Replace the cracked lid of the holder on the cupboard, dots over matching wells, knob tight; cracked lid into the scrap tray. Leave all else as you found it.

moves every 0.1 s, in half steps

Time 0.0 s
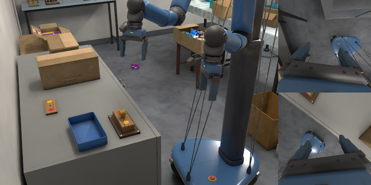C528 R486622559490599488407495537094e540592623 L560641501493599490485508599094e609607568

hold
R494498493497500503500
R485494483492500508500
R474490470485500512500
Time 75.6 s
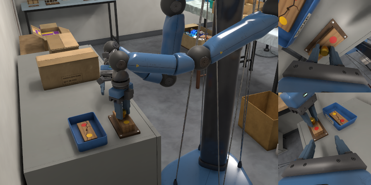C528 R462649526503557418400500497066e527659583 L476658493500600499560501580028e552607517

L500500500500582500500
L500500500500600500500
L500500500500604500500
L500500500500606500500
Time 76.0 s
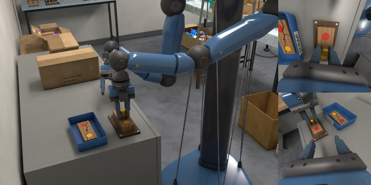C528 R462649526503557418400500497066e527659583 L476658493500600499596500528027e552607517

L502500500502606500500
L502498500502604500500
L502500501500604500500
R502498500 L502500501500604500500
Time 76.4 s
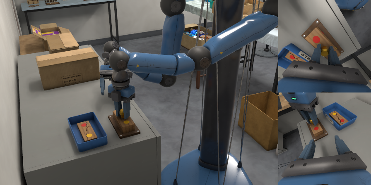C528 R462649526503557418400500497066e527659583 L476658493499600499582500442027e553608517

L502498501500604498500
L502498501501606498500
L502498501501606498500
L502498501500604498500
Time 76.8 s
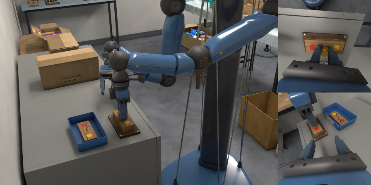C528 R462649526503557418400500497066e527659583 L476658493500600500516500401027e553608517

L502498501500604500500
L502498501500604498500
L502498500500604498500
L502498500500606498500
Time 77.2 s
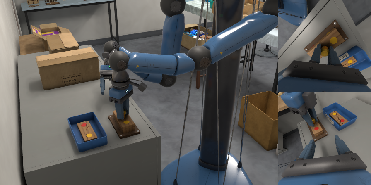C528 R462649526503557418400500497066e527659583 L476658493500600500441500419027e553608516

L502498501500606498500
L502498501500604500500
L502498501500604500500
L502498501498606499500
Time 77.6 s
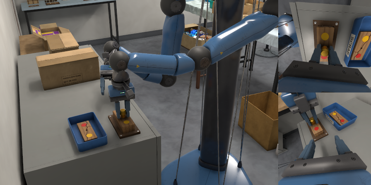C528 R462649526503557418400500497066e527659583 L476658493499600500401499486027e553608516

L502498500498606499500
L502500500500604498500
L502500500500604498500
L502500500500604500500
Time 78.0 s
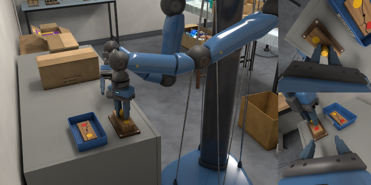C528 R462649526503557418400500497066e527659583 L476658493500600500415500552027e553607516

L502500500500598500500
L502498501498560500500
L502498501498522500500
hold
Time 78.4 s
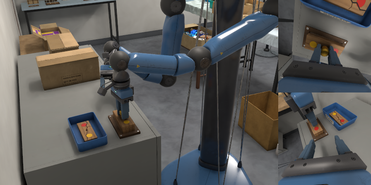C528 R462649526503557418400500497066e527659583 L476658493499600500448500585027e553608517

L502500500500500498500
hold
hold
L502500500500498500510
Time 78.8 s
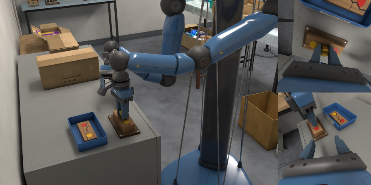C528 R462649526503557418400500497066e527659583 L476658493499600500448500585027e553608516

L502500500500498500508
L502498500500498498500
L500498500500490498500
L500498500500454500500
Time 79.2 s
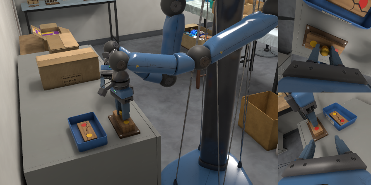C528 R463649526503557418400500497066e527659583 L476658493500600500441500581035e552607516

L500500502498416500500
L500500502500400500500
L500498500500398502500
L500498498500396500500
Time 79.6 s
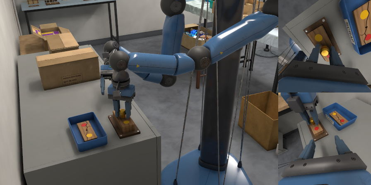C528 R462649526503557418400500497066e527659583 L476658493499600500402500519035e553608516

L500500500500396500500
L500500500500396500500
R500500500 L500500502500396500500
L500498500500396500500
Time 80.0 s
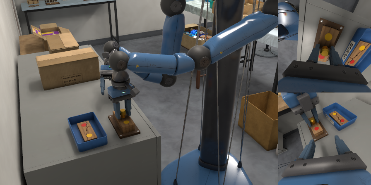C528 R462649526503557418400500497066e527659583 L476658493500600500417500444035e553607516

L500500500500396500500
L502500500500396500500
L502498500500396502500
L500500500500396502500
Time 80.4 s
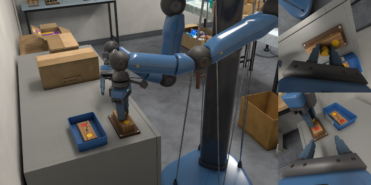C528 R462649526503557418400500497066e527659583 L476658493499600500482499402035e553608516

L500500500500396500500
L500498500500396500500
L500498500500396500500
L500500502500396500500
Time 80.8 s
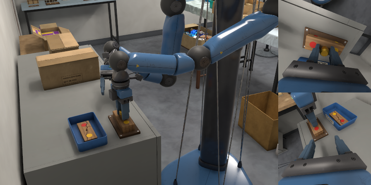C528 R462649526503557418400500497066e527659583 L476658493500600499557499418035e553607516

L500500500500396502500
L500500500500396502500
L502500500500396500500
L500498500500396500500
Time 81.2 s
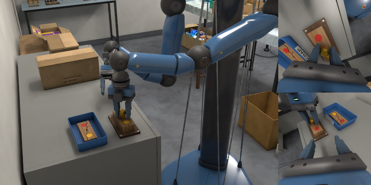C528 R462649526503557418400500497066e527659583 L476658493500600499596500473035e553608517

L500498500500396502500
L500500500500396502500
L502500500502396500500
L500498500500396500500
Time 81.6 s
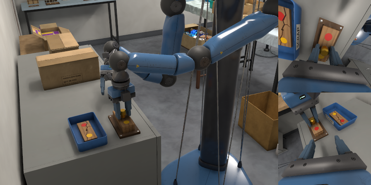C528 R462649526503557418400500497066e527659583 L476658493500600500582500558035e553607516

L500500500500404500480
L500500502500438500500
L500498500500482500500
L500498500500538500500
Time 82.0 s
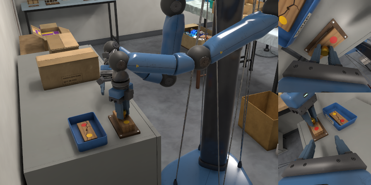C528 R462649526503557418400500497066e527659583 L476658493500600500559500581027e552607516

L500500500500584500500
L500500502500602500500
L500500502500604500500
L500500502500604500500
